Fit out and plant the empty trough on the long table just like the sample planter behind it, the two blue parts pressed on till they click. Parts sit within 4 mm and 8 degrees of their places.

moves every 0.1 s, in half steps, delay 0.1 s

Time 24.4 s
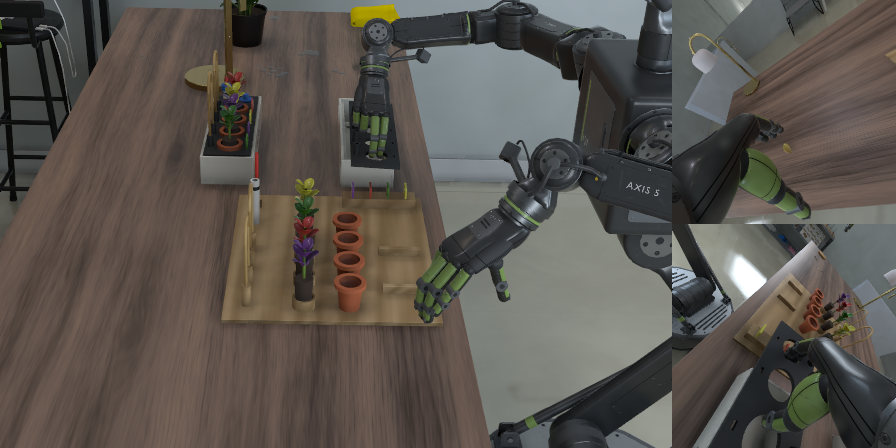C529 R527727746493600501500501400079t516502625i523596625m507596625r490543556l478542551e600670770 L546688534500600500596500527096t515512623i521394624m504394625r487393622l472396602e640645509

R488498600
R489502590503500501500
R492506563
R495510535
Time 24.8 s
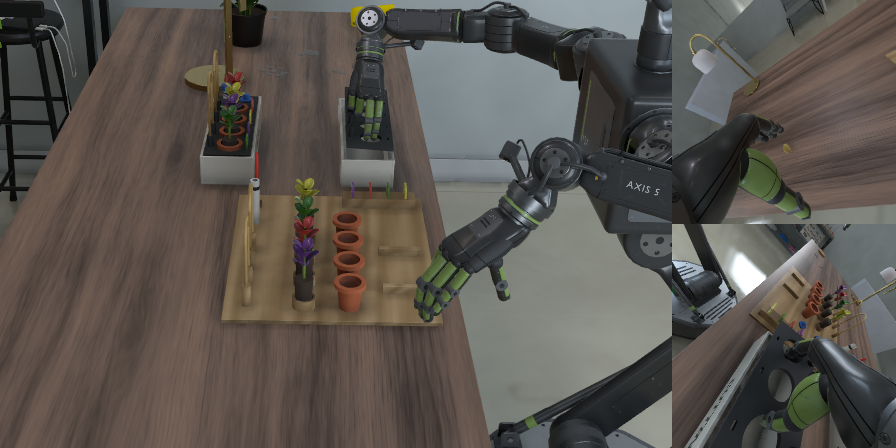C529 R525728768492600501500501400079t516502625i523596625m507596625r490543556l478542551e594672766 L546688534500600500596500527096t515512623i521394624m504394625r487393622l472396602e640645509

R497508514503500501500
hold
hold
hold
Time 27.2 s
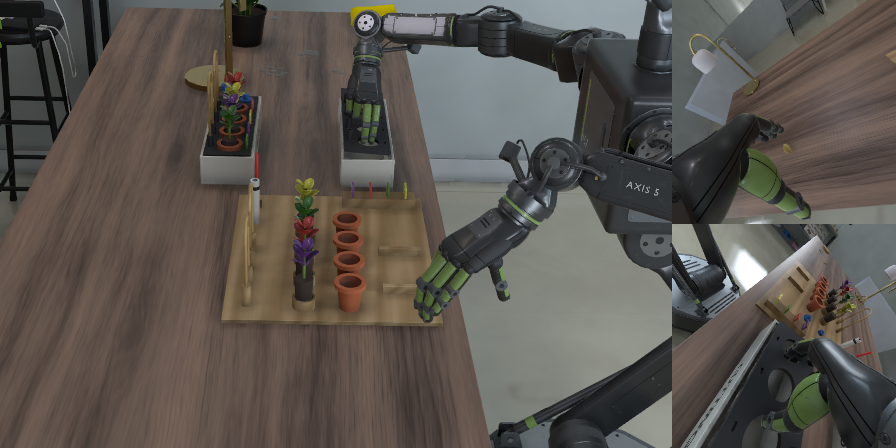C529 R524732770491600503501503400079t515502624i524595625m507596625r490543556l478542551e591673765 L546688534500600500596500527096t515512623i521394624m504394625r487393622l472396602e640645509

R498506501
R502504499
R507500496
R508498494
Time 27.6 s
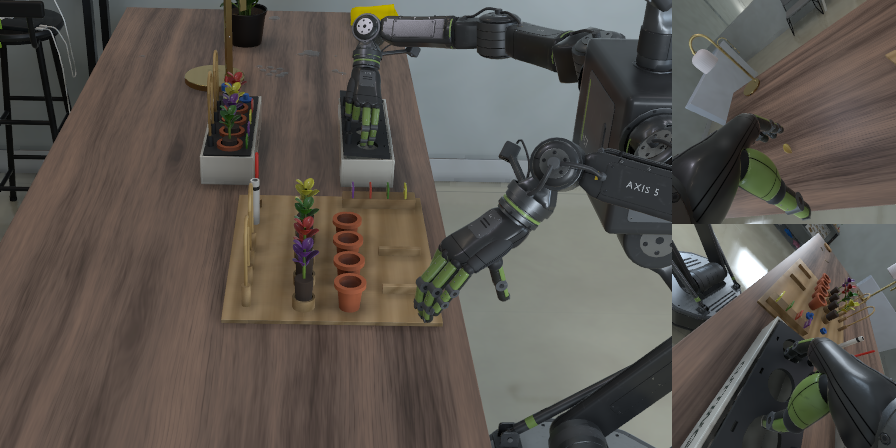C529 R524733770491599504501504400079t515502624i524595625m507596625r490543556l478542551e592674765 L546688534500600500596500527096t515512623i521394624m504394625r487393622l472396602e640645509

R509496496
R505498497501500497500
R502502499498498494500
R499504498498498489500
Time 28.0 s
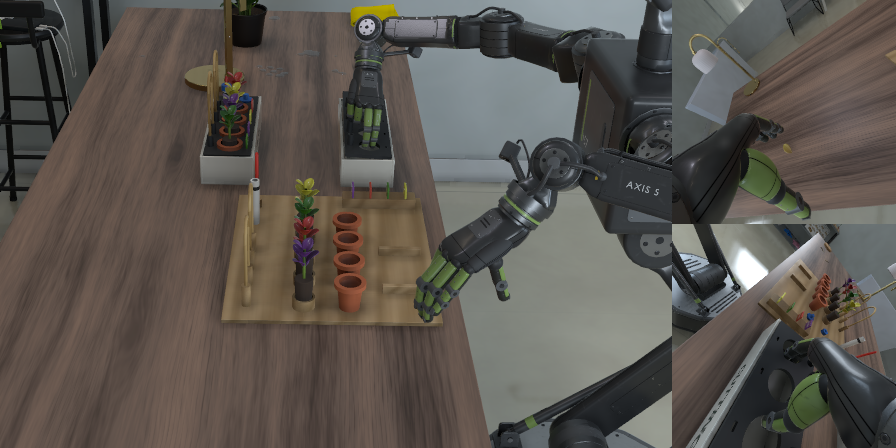C529 R525734769492600503501504400079t515501624i524595625m507596625r490543556l478542551e593674766 L546688534500600500596500527096t515512623i521394624m504394625r487393622l472396602e640645509

R499504498498500489500
R499504498499500491500
R500504500
R500502500502498499500
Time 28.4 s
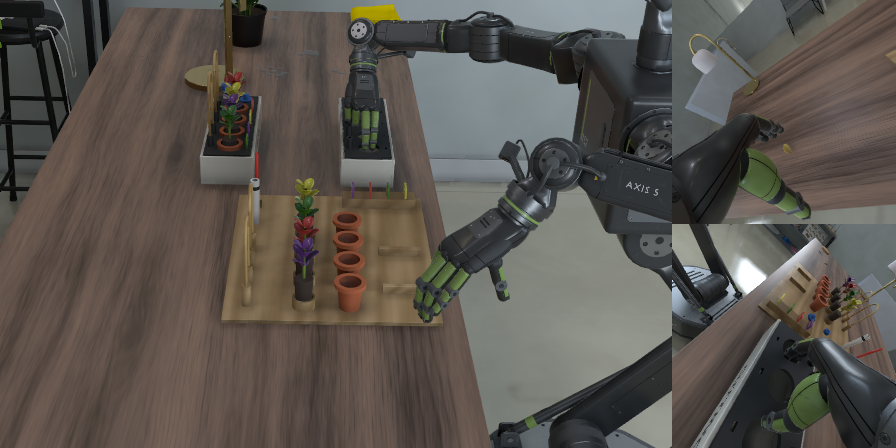C529 R524735769499600501501501400079t515501624i524595625m507596625r490543556l478542551e587675762 L546688534500600500596500527096t515512623i521394624m504394625r487393622l472396602e640645509

hold
hold
R503498501500500500500t502533497i500482501m497485499
Rt501514500i501492501m498494500
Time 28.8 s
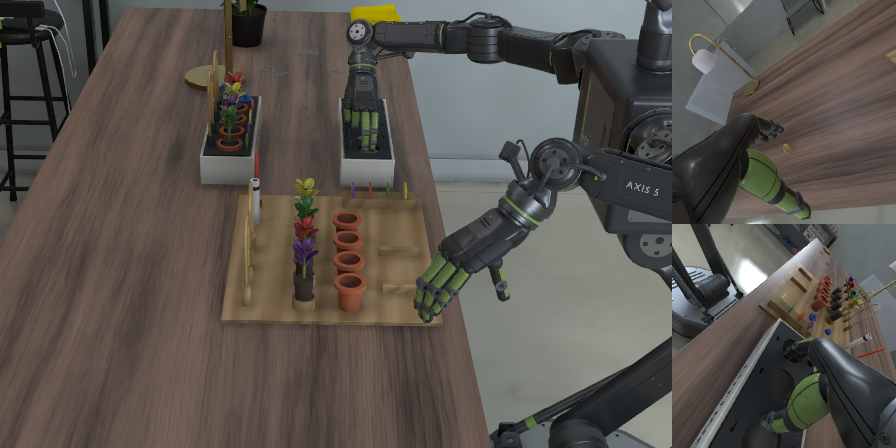C529 R524736769499600501502501400079t515501624i524595625m507596625r490543556l478542551e586675761 L546688534500600500596500527096t515512623i521394624m504394625r487393622l472396602e640645509

Rt500499500i500501500m500501500
Rt500497500i501503500m500503500
Rt500496500i501505500m500505500
Rt500489499i501507500m500510500r500499504l500499502
